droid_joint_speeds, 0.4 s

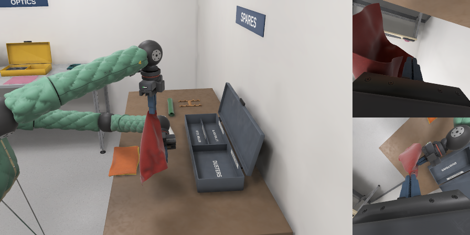R joints 131 29 -114 69 123 -100 56, 883 -218 1243, 0 0 -100, 35 94 0, 3. L joints 76 16 -62 77 114 -47 -43, 919 -205 1021, 7 -96 -27, 100 7 0, 2. Torso joints 495. Base. Camera 928 -1254 1686, 4 91 -42, 100 -5 -2

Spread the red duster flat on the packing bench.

[-0.02, 0.01, 0.04, -0.02, -0.03, -0.03, -0.21, 0.95, 0.05, 0.02, -0.03, -0.01, -0.02, -0.07, 0.05, 1.00, 0.000, 0.000, 0.000, 0.000]
